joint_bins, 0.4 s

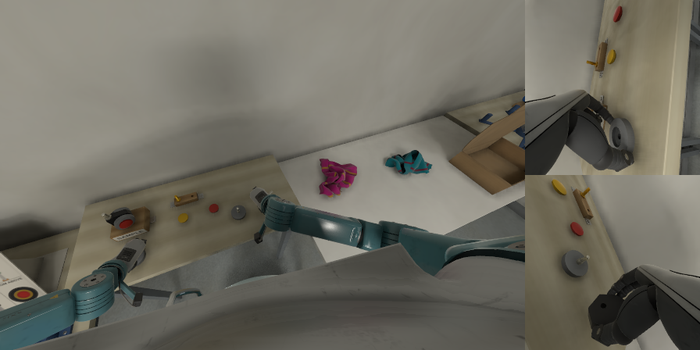R joints 20 25 -62 112 -11 -76 38, 388 -92 64, 18 -25 -95, 91 41 7, 52, tips 15 12 124, 22 78 125, 4 80 125. L joints 27 69 -86 115 -20 -55 68, 325 367 17, 18 45 -88, -93 37 0, 34, tips 16 -12 125, 15 -77 125, 6 -45 63. Torso joints 463. Base. Camera 98 -17 651, 58 -14 -80, -23 -97 0

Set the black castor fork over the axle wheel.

116 121 161 122 170 167 172 98 128 128 128 128 128 128 128 128 128 128 128 128 128 128 128 128 51 128 128 128 128 128 128 128 128 128 128 128 128 128
